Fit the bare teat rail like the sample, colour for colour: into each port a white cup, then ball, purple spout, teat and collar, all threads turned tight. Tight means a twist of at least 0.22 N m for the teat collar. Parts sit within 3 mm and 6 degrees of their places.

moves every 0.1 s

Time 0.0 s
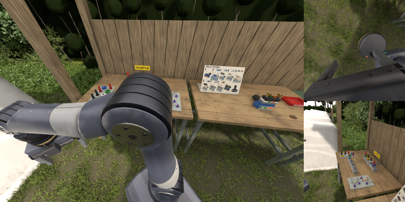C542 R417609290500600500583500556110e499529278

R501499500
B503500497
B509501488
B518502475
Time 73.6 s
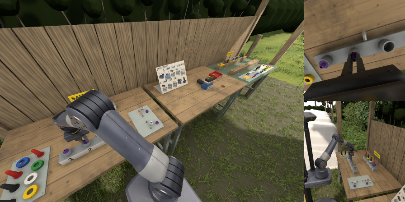C543 R392662328500600500584500554014e458557300

R503500500
R502500500
R502500500
R501500500
hold
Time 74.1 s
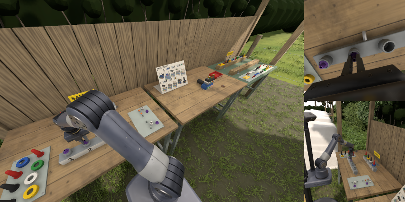C543 R392663328500600500584500554014e458557300

hold
hold
R501501500
R501502500
R502502500
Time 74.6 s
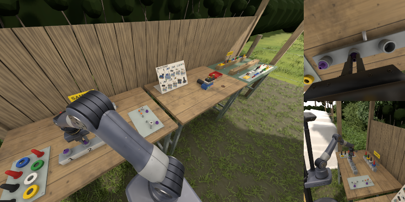C543 R392664328500600500584500554014e457558300

R502501500
hold
hold
hold
R501500500500500500525
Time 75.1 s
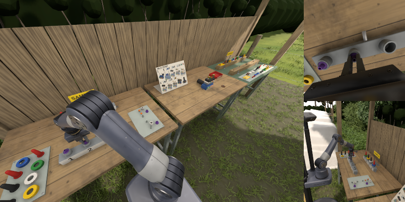C543 R392664328500600500584500554014e457558300

R501499500
hold
hold
hold
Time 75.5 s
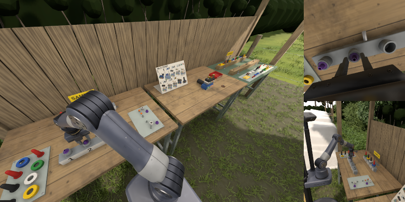C543 R392664328500600500584500554039e457558300

hold
R502498500
R502494500
R504489501
R507484502
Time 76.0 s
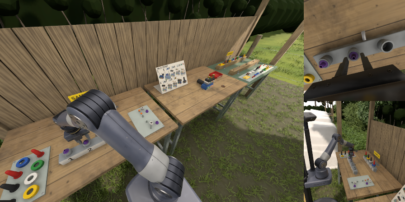C543 R393661328500600500584500554039e458557300

R515482506
R524482510
R533487514
R541492518
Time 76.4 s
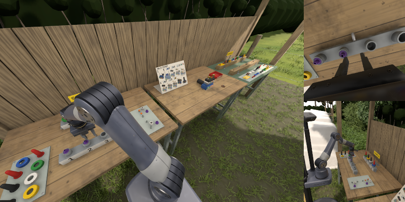C543 R404655333500600500584500554039e466551300

R547497520
R550501521
R551504522
R550506522
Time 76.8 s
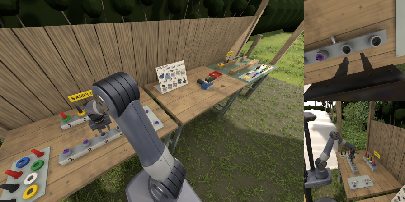C543 R425656343499600500584501554039e478545303

R550507521500499499500
R550508521
R550510522
R549511522
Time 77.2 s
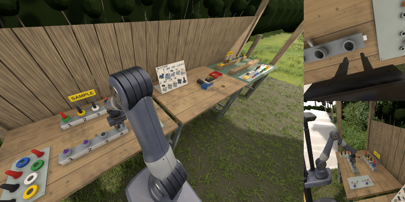C543 R447660353500600500584500555039e487542307

R549511521
R549512521
R548512521
R549513521
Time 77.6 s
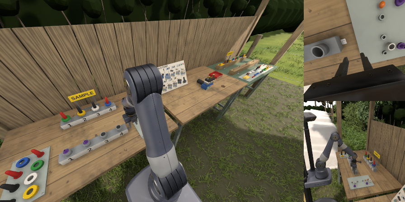C542 R468661362500600500584500555039e494538313

R549513521
R547512521
R544511519
R538510517
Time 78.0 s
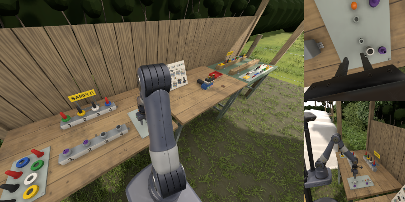C542 R487666371500600500584500555039e502540321

R532508514
R525506510
R518504508
R511503505500500500500
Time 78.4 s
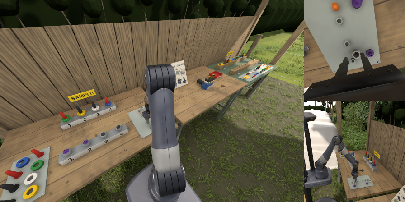C542 R497669376500600500584500555039e506543325

R506501502
hold
hold
R500500500
hold
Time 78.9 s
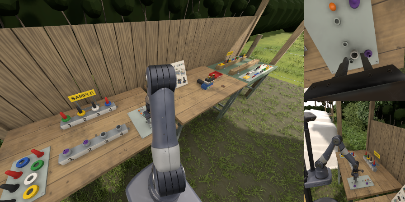C542 R498669376500600500584500555039e507543326

R501501500
R501503500
R501507500
R501511500
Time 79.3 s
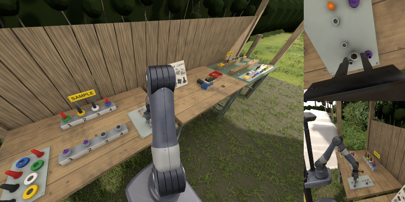C542 R498672376500600500584500555039e507544327

R501511499
R501508499
R500505499
hold
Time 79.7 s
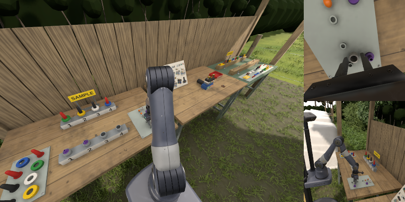C542 R499675376500600500584500555039e507546330

hold
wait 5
R500500499500500500480
hold
hold
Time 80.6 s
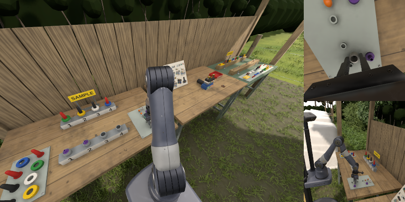C542 R498675376500600500584500555029e507546330

hold
hold
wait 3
R500498500
R500496500
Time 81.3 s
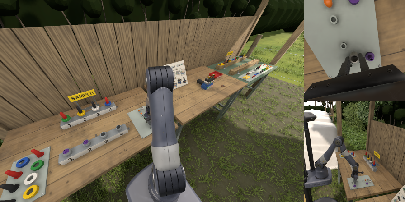C542 R498675376500600500584500555028e507546330

R499493499
R496491497
R492487496
R488483495
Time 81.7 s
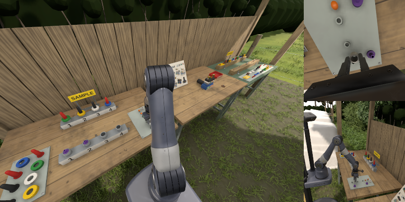C542 R496670375500600500584500555028e506544327

R483480492
R476477490
R469476487
R463477484
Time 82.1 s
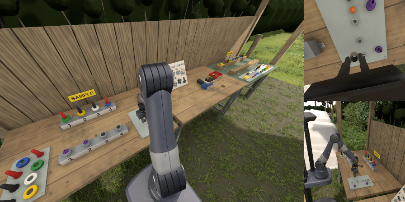C542 R484660370500600500584500555028e503539318

R459480483
R456484483
R454487482
R454489481
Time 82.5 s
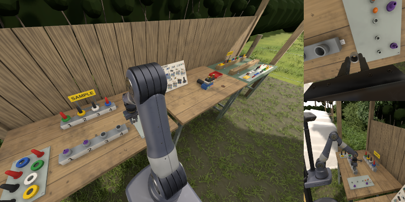C542 R464653362500600500584500555028e496536311

R453492481
R454495481
R454496481
R454498481
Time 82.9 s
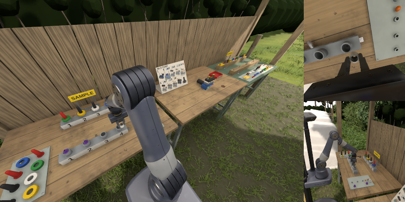C542 R443651354500600500584500555028e488537307

R454500482
R456501482
R460502483
R466503486
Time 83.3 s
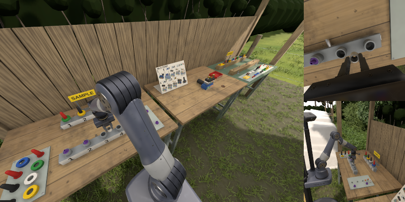C543 R425657346500600500584500555028e479545305

R472503489
R478503491
R485503493
R491502496
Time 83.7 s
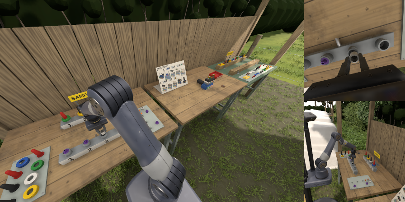C543 R416658342500600500584500555028e472548305

R496502498
hold
hold
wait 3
R502499501
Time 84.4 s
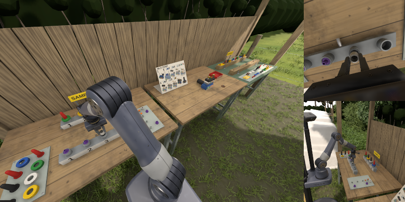C543 R415659342500600500584500555028e471549305

hold
R502499500
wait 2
R501499500500501500500
hold
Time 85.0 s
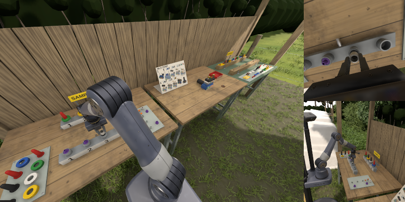C543 R415659342500600500584500554028e472549305

hold
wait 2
R501502499
R501505499
R501505500
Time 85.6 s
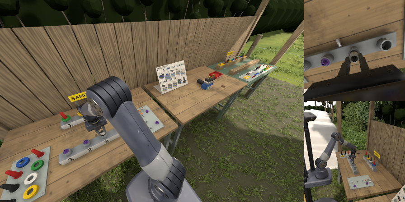C543 R415660342500600500584500554028e471549305

R501504500
R501503500
R500502500
R501501500
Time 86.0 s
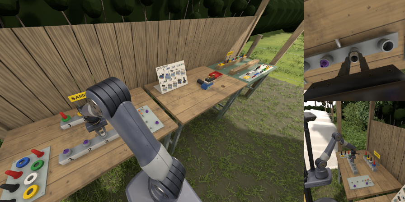C543 R415661342500600500584500554028e470550306

R501500499
R502500499
R503500500
R502500500
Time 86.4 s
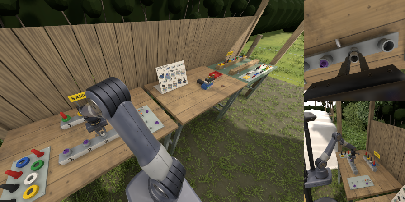C543 R415662342500600500584500554028e470550306

R500501500
hold
R500501501
R501500500
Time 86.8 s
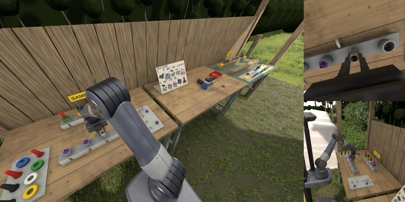C543 R415663342500600500584500554028e470550306

R501500499
R502499499
hold
R502500500
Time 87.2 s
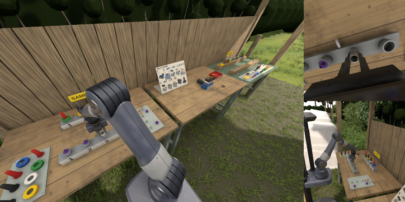C543 R415663342500600500584500554028e470550306

R501501500
hold
hold
hold
R501501500
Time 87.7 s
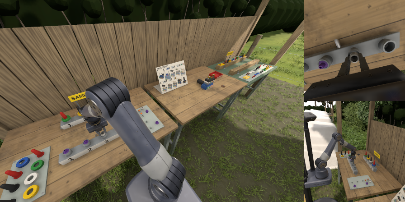C543 R415663342500600500584500554028e470551306

R501502500
R501503500
hold
R501501500
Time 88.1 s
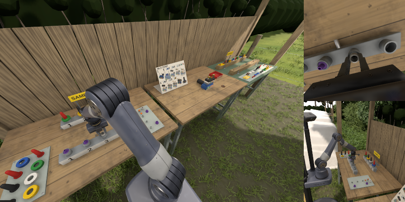C543 R415664342500600500584500554028e469551307

hold
hold
hold
R501499499501500500510
R501499499501500500508
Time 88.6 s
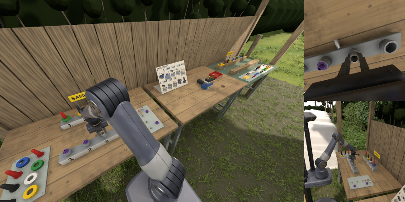C543 R415665342500600500584500554030e469551307

hold
hold
R502498500
R502496501
